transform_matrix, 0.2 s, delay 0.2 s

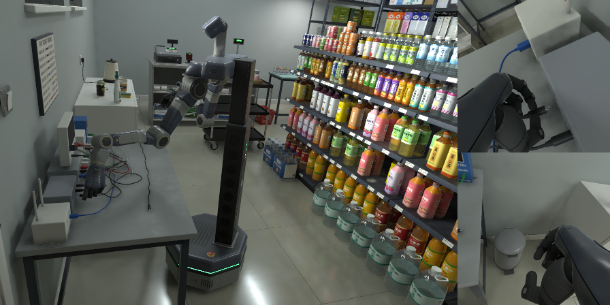R 440 -267 159, 0 34 -94, 100 0 0, 10, tips 17 29 106, 18 65 108, 7 44 74, -10 40 66, -22 39 60. L 339 730 30, 32 3 -95, 55 -82 17, 0, tips 18 -36 106, 21 -56 108, 6 -46 63, -11 -43 56, -22 -42 50. Base. Camera -449 1736 752, 19 -91 -37, -96 -25 10
right matrix: 0.001 1.000 0.001 0.440 0.939 -0.001 0.343 -0.267 0.343 0.001 -0.939 0.159; gripper: 0.010; thumb: 0.017 0.029 0.106; index: 0.018 0.065 0.108; middle: 0.007 0.044 0.074; ring: -0.010 0.040 0.066; little: -0.022 0.039 0.060
left matrix: 0.767 0.555 0.323 0.339 0.579 -0.815 0.026 0.730 0.277 0.167 -0.946 0.030; gripper: 0.000; thumb: 0.018 -0.036 0.106; index: 0.021 -0.056 0.108; middle: 0.006 -0.046 0.063; ring: -0.011 -0.043 0.056; little: -0.022 -0.042 0.050
base: 0.000 0.000 0.000

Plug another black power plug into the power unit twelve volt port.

right matrix: 0.001 1.000 0.001 0.440 0.939 -0.001 0.344 -0.267 0.344 0.001 -0.939 0.159; index: 0.017 0.065 0.108; middle: 0.006 0.044 0.074
left matrix: 0.766 0.554 0.326 0.344 0.578 -0.816 0.028 0.734 0.281 0.167 -0.945 0.030; thumb: 0.019 -0.045 0.101; index: 0.020 -0.048 0.103; ring: -0.010 -0.044 0.055
